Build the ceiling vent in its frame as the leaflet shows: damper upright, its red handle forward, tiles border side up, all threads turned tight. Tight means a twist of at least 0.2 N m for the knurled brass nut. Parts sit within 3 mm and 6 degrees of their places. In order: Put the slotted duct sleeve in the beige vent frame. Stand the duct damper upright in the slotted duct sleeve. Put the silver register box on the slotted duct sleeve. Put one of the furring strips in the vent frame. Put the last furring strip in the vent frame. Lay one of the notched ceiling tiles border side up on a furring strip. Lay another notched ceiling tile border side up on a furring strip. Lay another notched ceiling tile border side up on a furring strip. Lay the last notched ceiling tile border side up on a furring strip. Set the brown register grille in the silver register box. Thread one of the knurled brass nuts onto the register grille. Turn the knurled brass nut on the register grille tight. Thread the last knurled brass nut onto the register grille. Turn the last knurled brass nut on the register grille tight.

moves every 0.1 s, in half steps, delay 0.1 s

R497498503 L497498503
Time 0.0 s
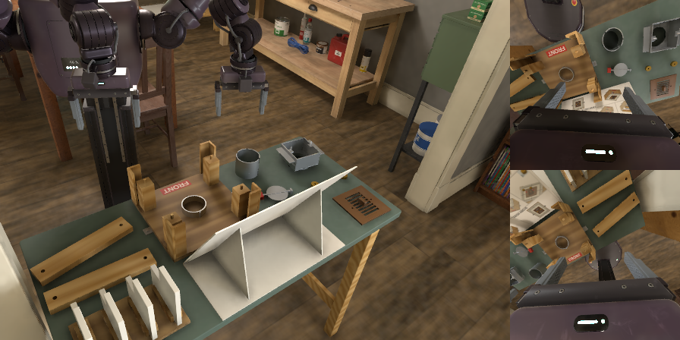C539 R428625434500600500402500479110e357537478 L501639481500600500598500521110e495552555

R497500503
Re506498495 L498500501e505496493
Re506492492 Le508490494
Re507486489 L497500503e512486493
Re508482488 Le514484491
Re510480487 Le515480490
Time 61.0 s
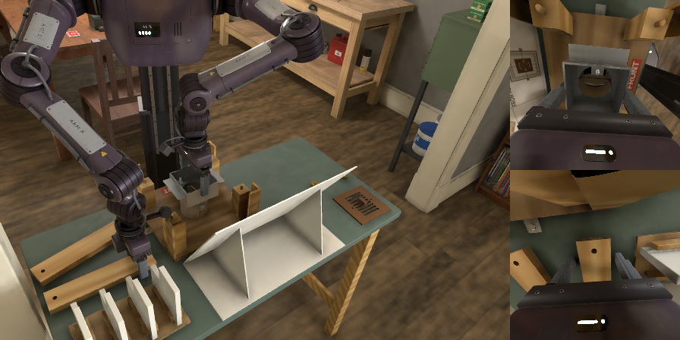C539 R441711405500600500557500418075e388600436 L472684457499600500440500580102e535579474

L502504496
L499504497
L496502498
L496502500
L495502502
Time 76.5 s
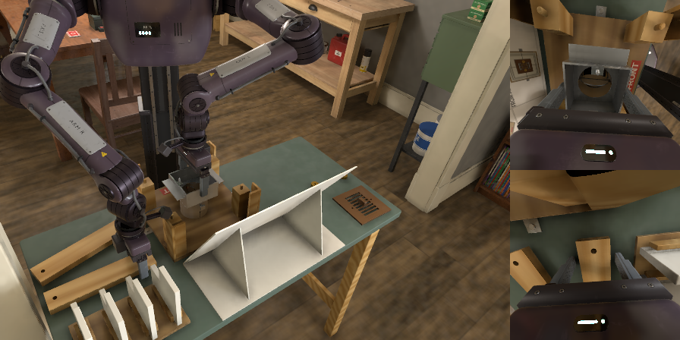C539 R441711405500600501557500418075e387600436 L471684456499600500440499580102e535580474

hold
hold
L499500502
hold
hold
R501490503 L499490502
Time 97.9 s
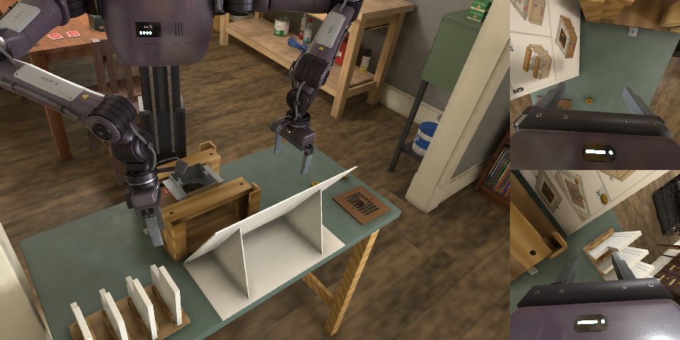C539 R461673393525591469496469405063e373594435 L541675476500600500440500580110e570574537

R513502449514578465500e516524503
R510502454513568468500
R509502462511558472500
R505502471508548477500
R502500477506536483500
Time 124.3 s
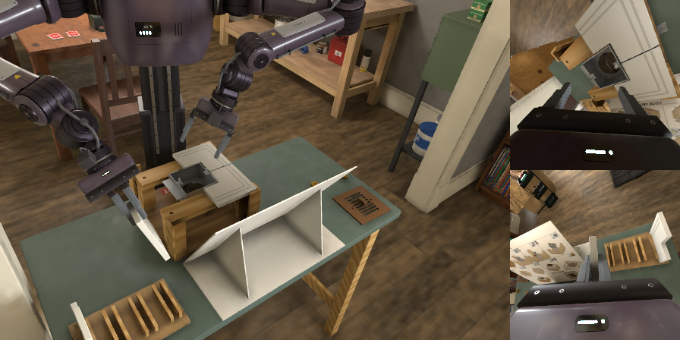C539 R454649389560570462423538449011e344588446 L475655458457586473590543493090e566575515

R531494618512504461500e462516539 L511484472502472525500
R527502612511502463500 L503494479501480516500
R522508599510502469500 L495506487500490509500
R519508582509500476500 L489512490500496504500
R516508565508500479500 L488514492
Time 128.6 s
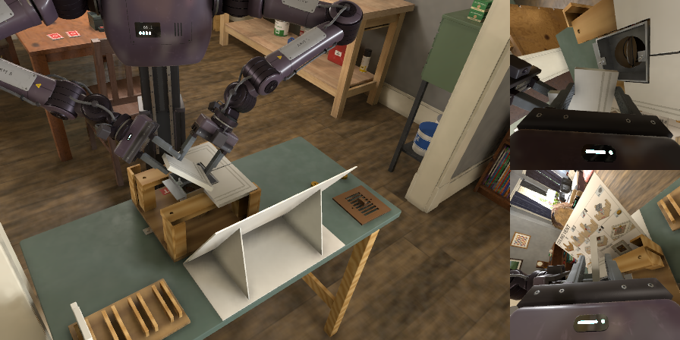C539 R461647432585542468448576462036e328595464 L472660446448577462578561516076e566581514

R434472513498500504500 L500500500499504497500
R443484489496500509500 L502502496499514488500
R458502454494498517500 L503506488496528476500
R469520415491498524500 L508510479495546460500
R473530388490498531500e525502456 L511512472495562449500e447456402
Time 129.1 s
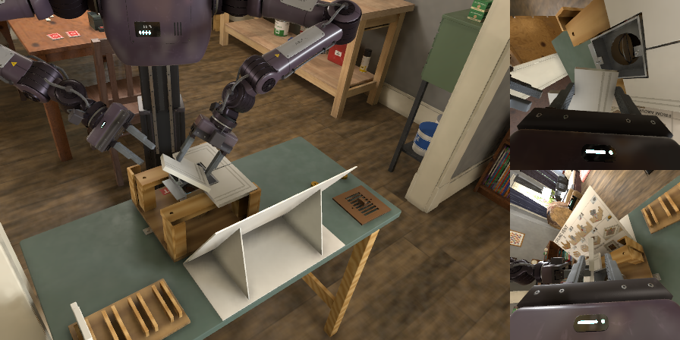C539 R447643430582547467442571460036e321586471 L472661445451581467585553505076e564580509

R472532381489498532500e534504447 L511512468497572446500e428448394
R471534383488496534500e540508444 L510512469500572447500e418450397
R470536389490496535500e548510441 L509508476504570453500e411456412
R470538389490496535500 L509504480507562461500e416466430
R472542390490496535500 L509504485507552470500e425476447
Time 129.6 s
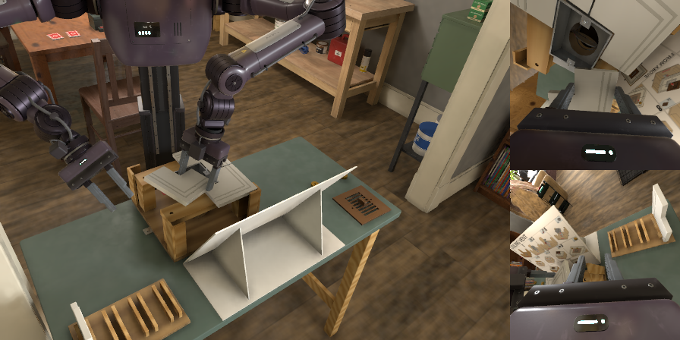C539 R439654393563568463425543451036e333587455 L475665435484598492580508441076e540566479

R476548391492494536500 L509504486506540478500e440482463
R476550391494494537500 L509508491505528485500e453490473
R478546397494494532500 L507514494502518490500
R478544410495494531500 L503528499501510494500
R479536426494496526500 L501532503
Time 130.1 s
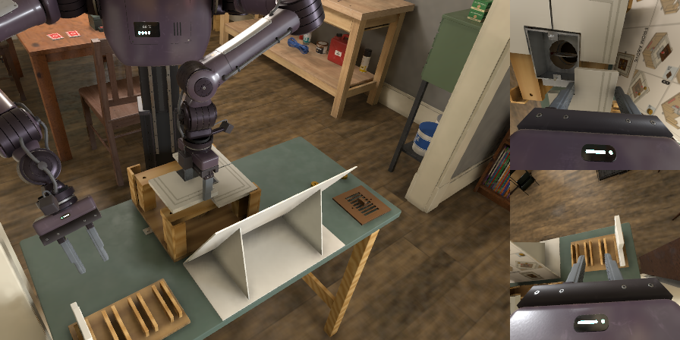C539 R432668363542582461419514443036e354589440 L477669432500600500560500420076e529564472

R485526442495498520500 L500526504
R490518460498498514500 L500514504
R493512477498498510500
R496506489
hold
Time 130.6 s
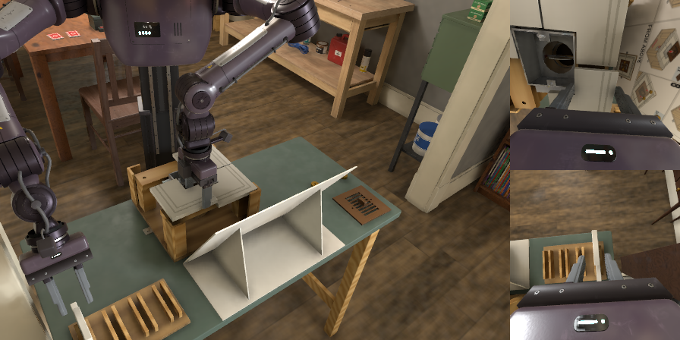C539 R429674350530586460419501441036e365590436 L477674432500600500559500419076e528566471

R501498503499500502500 L501498503
hold
hold
R505512498 L503504504
R512528493500498500500 L503506504
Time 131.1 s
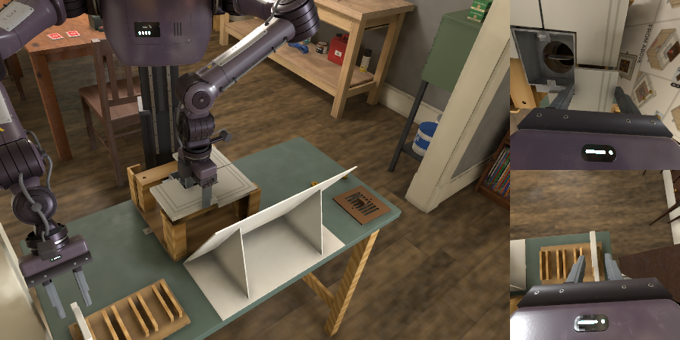C539 R429675349529587459419500441036e367590435 L477674432500600500559500419076e528567471

R516538485 L503508504
R517538483 L501506503
R512530488 L501504503500500500500
R507518494
R502506501
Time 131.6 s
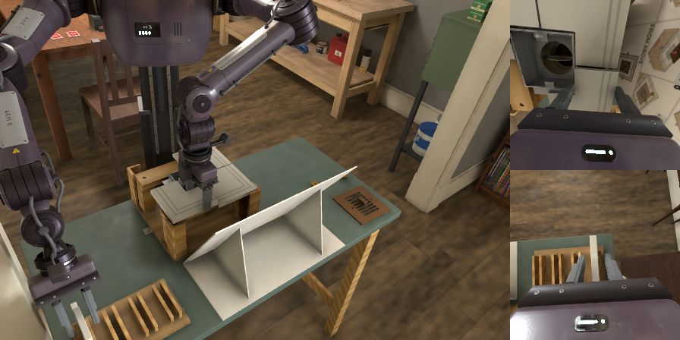C539 R432684345530587460420500440036e377595435 L477676432500600500559500419076e528568471

hold
hold
hold
hold
L501500503
L501504503
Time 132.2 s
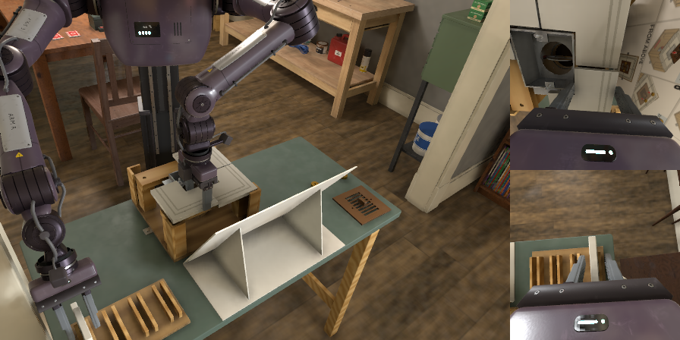C539 R433685344530587460420500440036e379596435 L477676432500600500559500419076e528568471

L501508503
L501508503
L501506503
L501504503
hold
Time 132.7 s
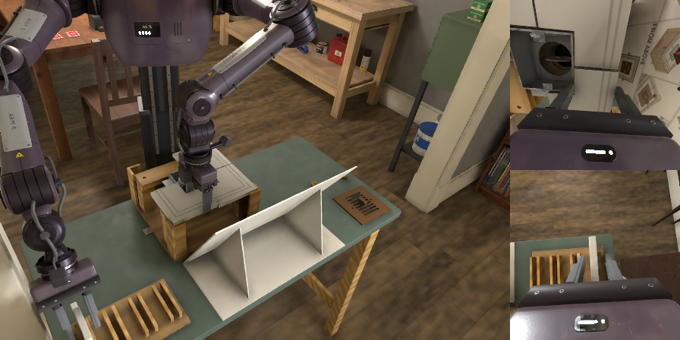C539 R433685344530587460420500440036e379596435 L477678432500600500559500419076e528569470

hold
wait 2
R502498505500500500464 L501498503500500500514
hold
hold
R500496504
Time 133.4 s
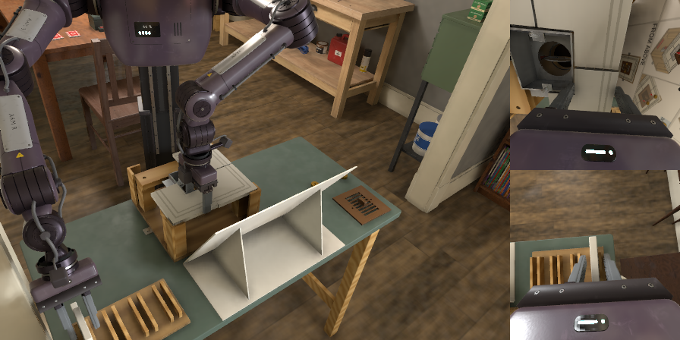C539 R433685344530587460420500440018e379596435 L477678432501600500559500419086e528569470

hold
hold
R500494504 L501496503
R500482504 L501484503
R500464504 L501466503
R502436510e478466494 L501436503e505462504
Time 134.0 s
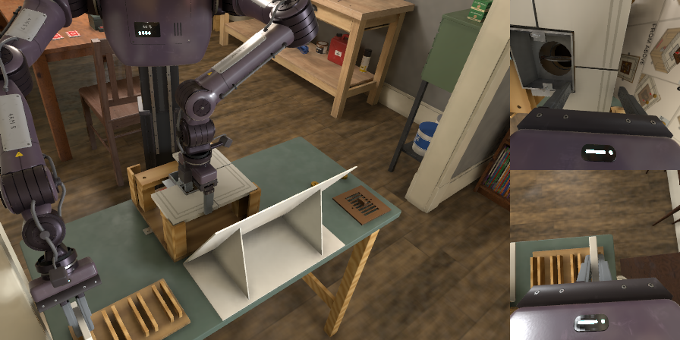C539 R433684344530587460420500440011e378595435 L477677432500600500559500419090e528569470

R505414518500504496500e462458496 L502414505500498500500e510450511
R514416546501508485500 L501412512501488507500e527460522
R523430573500514476500 L504422520503474517500e546476533
R532438592502518468500 L508442530505458527500e572498549
R538442604502520463500 L511460538505444536500e588520566
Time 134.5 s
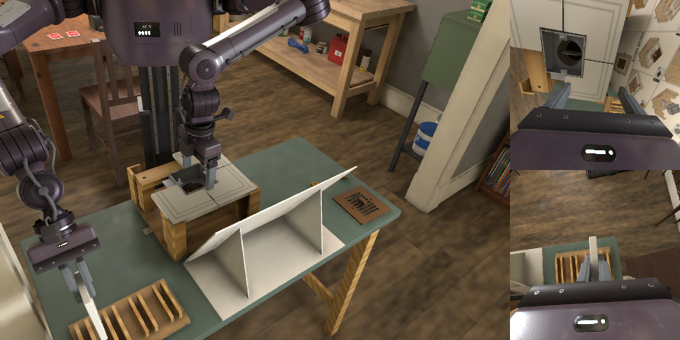C539 R436663356538582457416511447011e356588439 L477654435492600500570506429090e540558480

R540444607501520461500 L514474542508438539500
R541448610501520461500 L513484539508440539500
R540456612503520460500 L509490533506448534500
R540466614503518460500e456510541 L506494525504456529500
R538478613506516459500e464512538 L505496518503466521500
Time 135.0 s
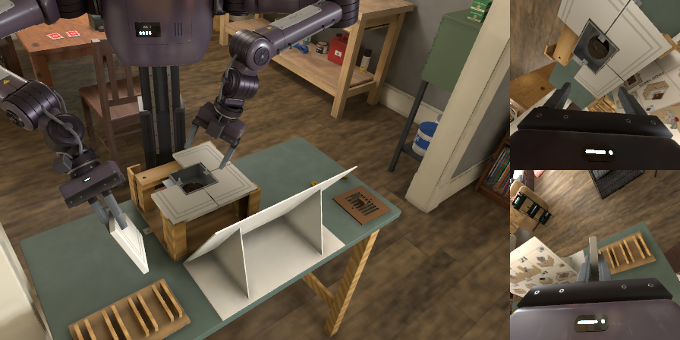C539 R445650383554568450416540463011e339591450 L480649444462592494589535471090e559567499

R537490614507516457500e472520536 L502498514501476516500
R539502615506514459500 L496506509502486510500
R538508613507512461500 L492514503
R532510601506510463500 L489518499499498502500
R526510585506508468500 L490516498
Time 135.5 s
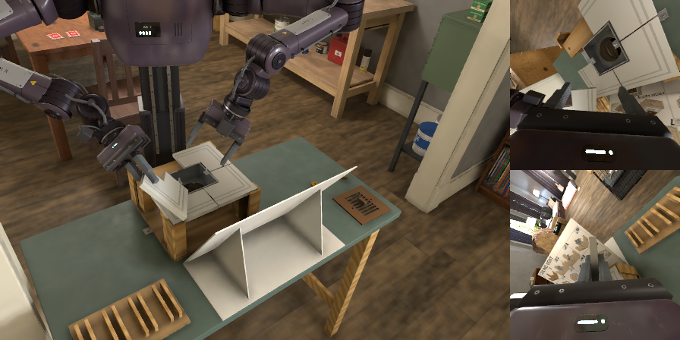C539 R457648417570545445436574480011e332600461 L480651446452587486588547490090e564573508

R521508569506506474500 L496508500
R518506557502506481500
R511504538501504487500
R507500523500502491500
R503500512500502496500
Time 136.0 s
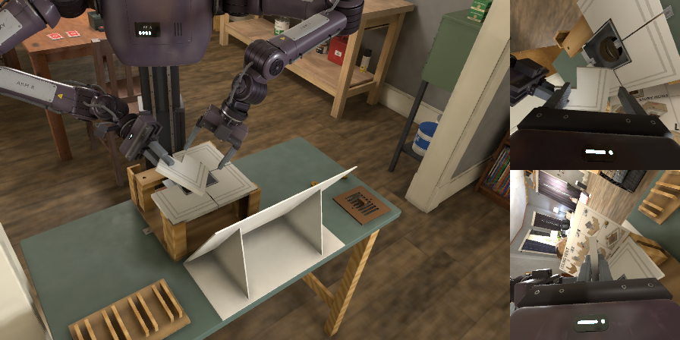C539 R461650432575534443451586486011e335609464 L479653446452586486588547490090e563573507

hold
hold
hold
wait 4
L495506502500500500507
L491514500
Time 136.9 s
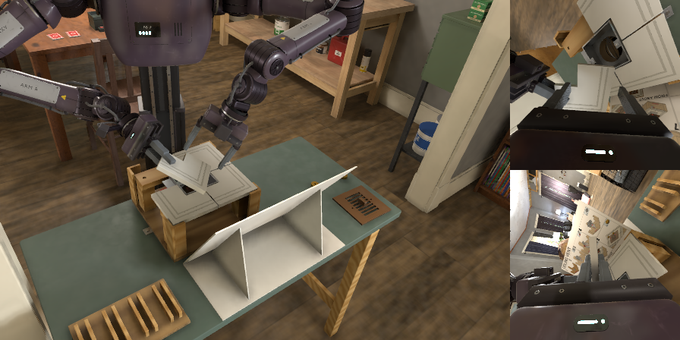C539 R461650433574533442451586487011e335610464 L479653446452586486588547490090e563573507

L489520499502502501500
L487522500
L486520502e493504481
R499498502 L491516500
R499498502e502492492
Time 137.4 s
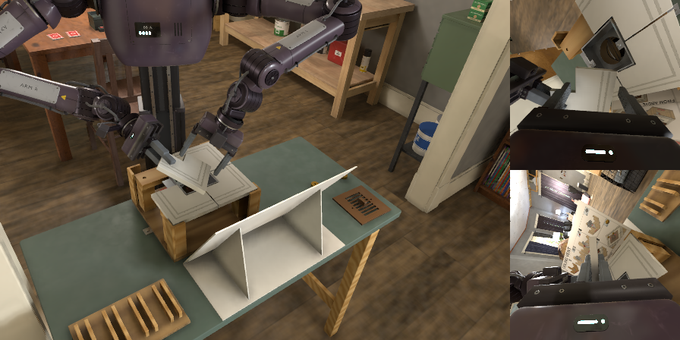C539 R461650433574533442451586487011e335610464 L476658446451586487587548490097e562575504

Re503494495
hold
hold
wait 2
L499500502500500500468
hold
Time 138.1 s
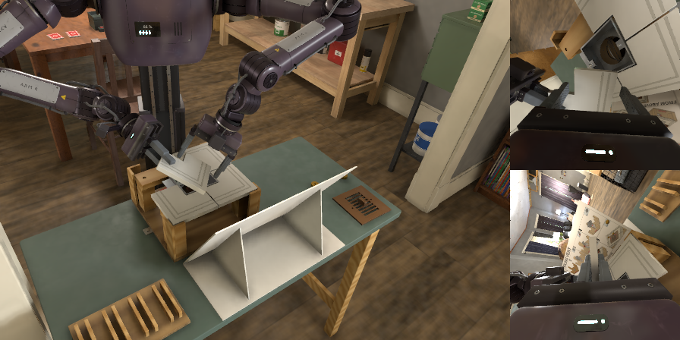C539 R461650433574533442451586487011e335609464 L476659445451586487587548490097e561575503

hold
hold
hold
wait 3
R498498504500500500525
hold
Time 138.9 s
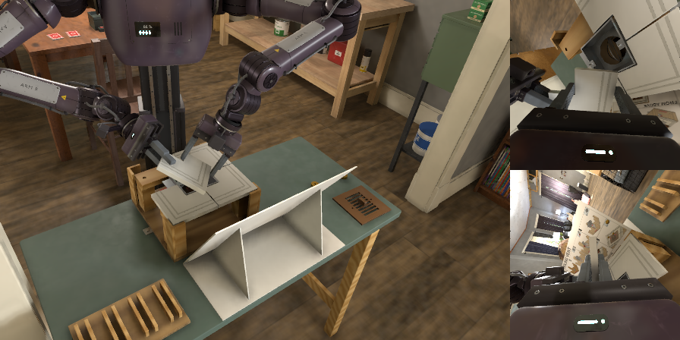C539 R461650433574533442451586487011e336610464 L475659445451586487587548490076e561575503

hold
hold
R499500502
hold
R492496507
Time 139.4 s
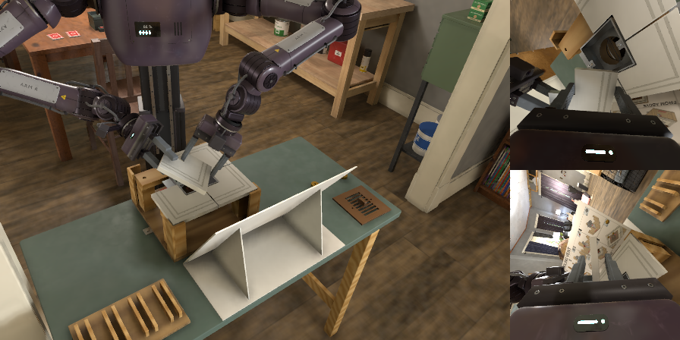C539 R461650433574533442451586487036e335610464 L476659445451586487587548490076e561575503

R481490517
R463484522
R446476521499498502500
R438486509502494514500 L496498505496506498500
R436510490509488533500 L491500505492516494500
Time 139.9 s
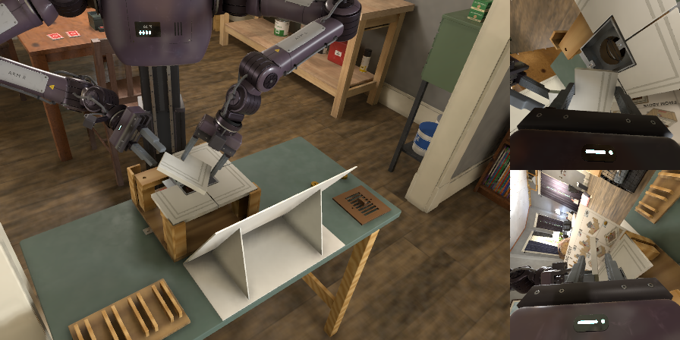C539 R450647436574537444447584486036e325599470 L475659446451586487587547488076e561575503

R438532477512484545500 L488502503489526490500
R440544476514482551500 L485504504486536487500
R443546480515482553500 L482504505483542485500
R438548482518480557500e518484462 L480504506481548484500
R431552483522474561500e535482435 L473504510477558483500
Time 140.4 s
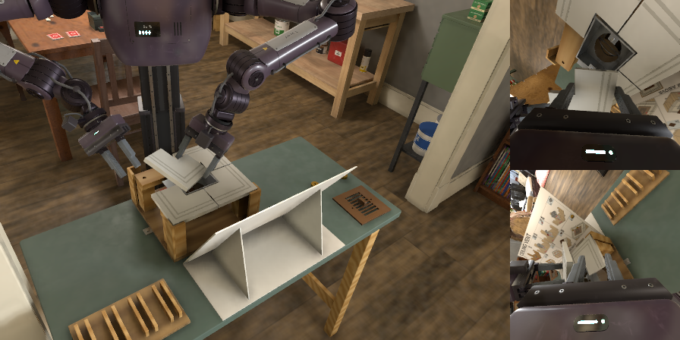C539 R435657431558571460420557484036e321586472 L471660446458590490583534456076e558573496

R424554484525472565500e550490422 L470504508474568479500e455472450
R422552488526470563500e559500422 L467506509475578477500e443468442
R428546493526470557500 L464508510476584476500e435468441
R440536501524474547500 L464508512478586476500e427466444
R453526507521478536500 L464506512480590477500
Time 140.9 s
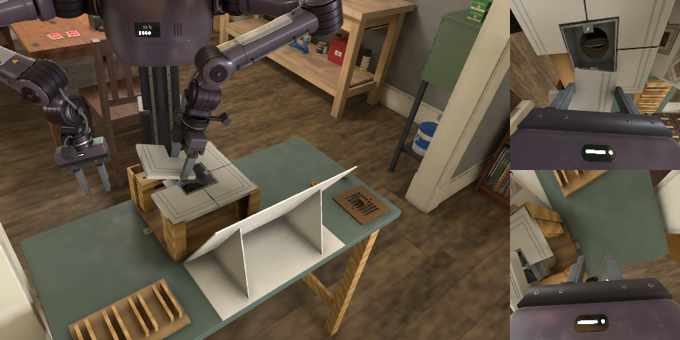C539 R413672427514599492407510465036e335584452 L461663448474597495526502404076e540564479

R467516509514484526500 L464506512484590477500
R481510509508490517500e530494474 L464506512488590479500
R490506507e518494486 L466504511493584481500
R498500504501498503500 L472504509495576482500
R503498504 L476504509497566488500
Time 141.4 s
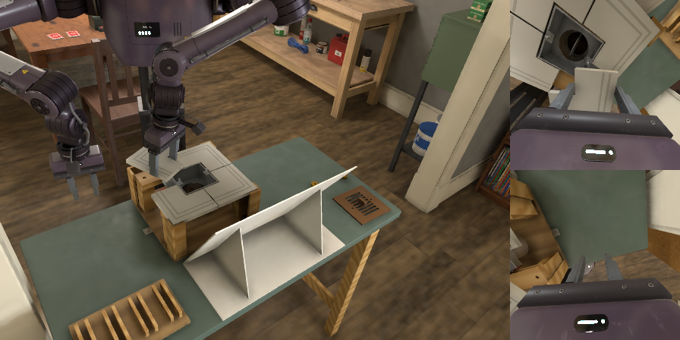C539 R408675428501600500409501458036e340583448 L452665450491600500452496412076e521558469

L480504506498554490500e441484490
L487504505497540492500
L491508505498528495500
L496520503499516497500
L498530504
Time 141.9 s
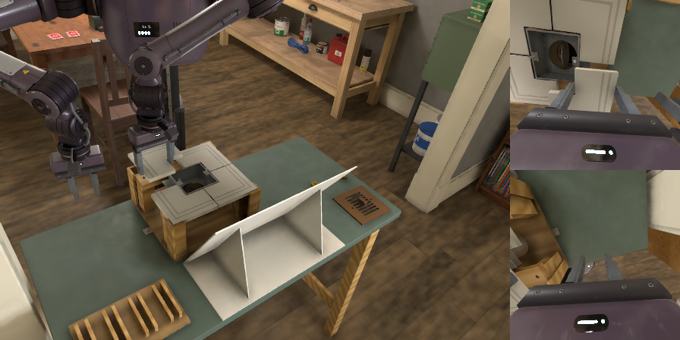C539 R408675428500600500409500458036e341583447 L447668450500600500420500440076e506555466

L500530504500502500500
L501522503
L501510503
L503502504
hold
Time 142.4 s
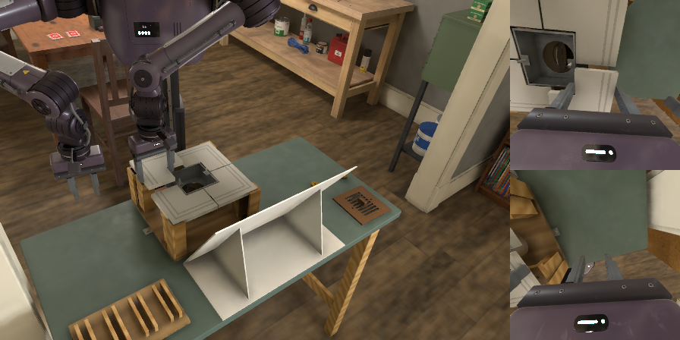C539 R408675428500600500409500458036e341583447 L447673451500600500419500441076e505558465

hold
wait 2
R501498503500500500487 L501502503
L501506503
L502506501499498497500
L502506501
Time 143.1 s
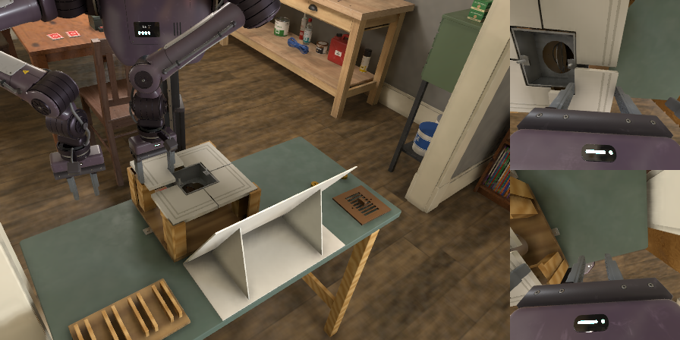C539 R408675428500600501409501458036e341583447 L447674451500600500420500441076e504559465

L502504501500500500500
hold
hold
hold
hold
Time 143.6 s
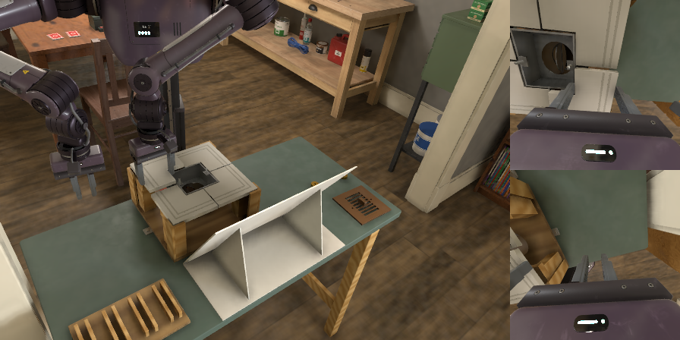C539 R408675428500600501409501458023e341583447 L447675450501600500420501440076e504560465

hold
L501500503
L501502503
L501506503
L501508503
L501508503
L503508504
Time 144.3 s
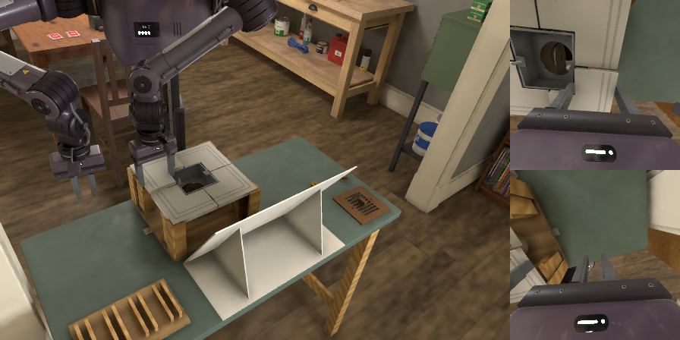C539 R408675428500600501409501458023e341583447 L447677450501600500420501440076e503561464

hold
L501500503
hold
hold
L501498503500500500510
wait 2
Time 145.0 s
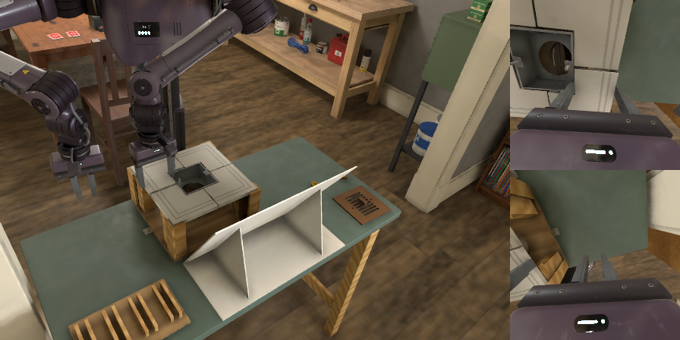C539 R408675428500600501409501458023e341583447 L447678450501600500420501440076e503562464

hold
hold
hold
L501496503
L501482503
L504464502
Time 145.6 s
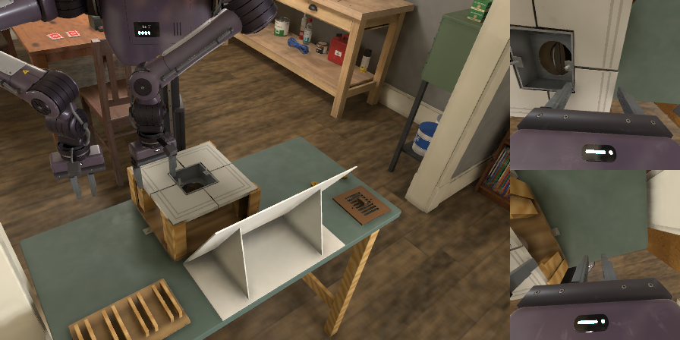C539 R408675428500600501409501458023e341583447 L447678450501600500420501440086e503561464

L515452505500492500500e517464510
L533448509500482500500e535464514
L567464512500466500500e568478519
L601484516500448500500e596492527
L621494519500438500500e607498539
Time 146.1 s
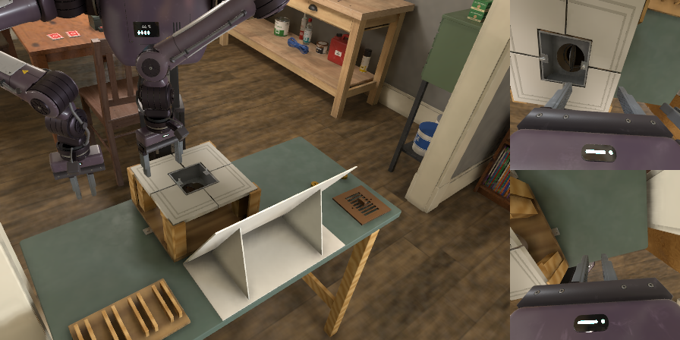C539 R408674428501600501409501458023e341583447 L458666452501600500433501425086e519553470

L628496520500434500500e610500552
L629496521500432500500e607500563
L629494523498430499500
L627494522500432500500e606522589
L628496520500432500500e603544601
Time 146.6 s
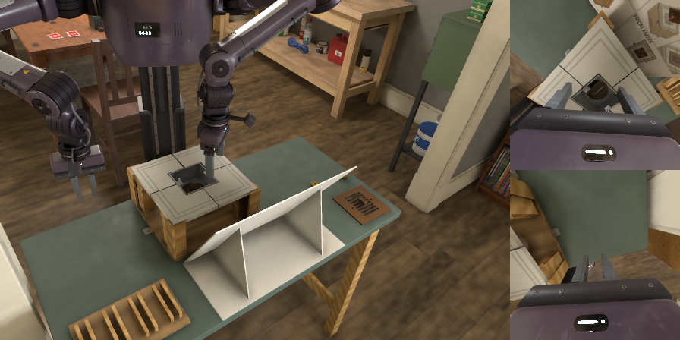C539 R408674428500600501409501458023e341583447 L490665457500600500486500401086e544553485

L629502521501432498500e589554606
L631508522501430498500e571554608
L629516521500430500500e551540603
L624524518500430500500
L620536517499430497500
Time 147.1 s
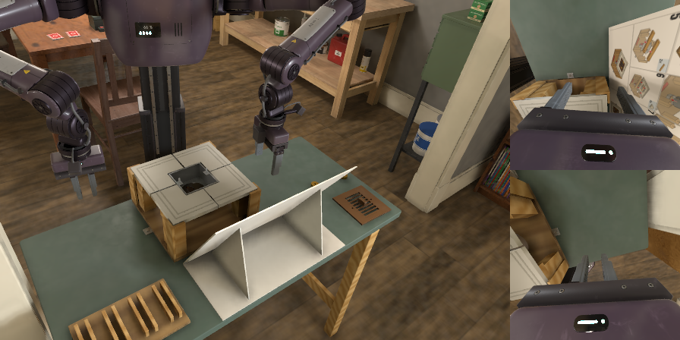C539 R408674428500600501409500458023e341584447 L529668463500600500557500418086e567567520

L617546519501432498500
L617550519500432500500
Re504498497 L616552517498432499500e506534534
L615552519499432497500e502530519
L615552519501430498500
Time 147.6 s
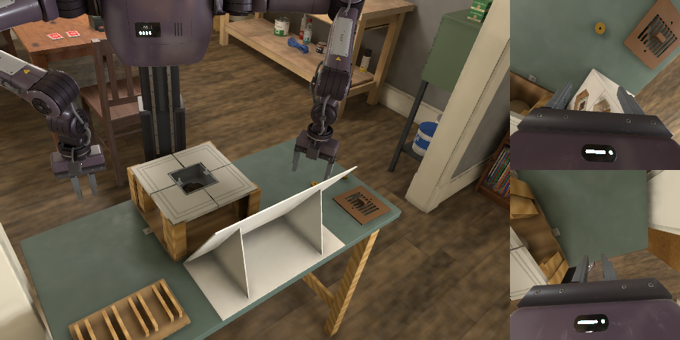C539 R408674428500600501409500458023e341583447 L562681468500600500596500471086e570575533

L614552516498432499500
L611552517498434499500
R497500501 L603546515500438500500
L589540513501446498500
L570532511499456497500
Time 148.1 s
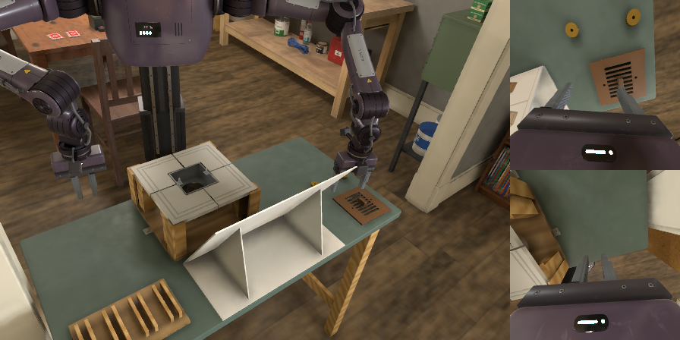C539 R408674428500600500409500458023e341583447 L591695473499600501596501528086e569581529

L554522508498466499500
L536514508498478499500
L520508505499488497500
L508502502
hold
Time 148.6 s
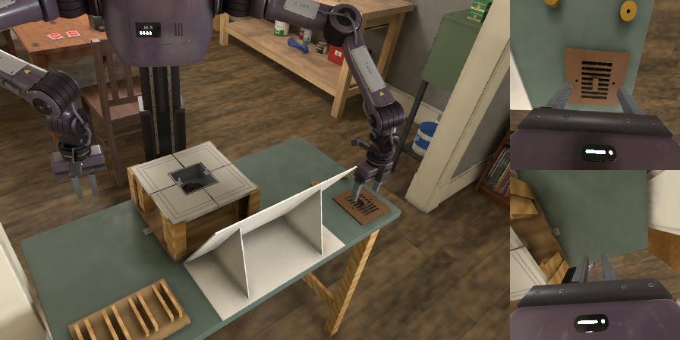C539 R408674428500600500409500458023e341583447 L605702475500600500584500555086e568586523

L497496501500500500500
hold
L497498501500500500460
L497500501500500500460
L496502503500500500460
L496502503500500500460
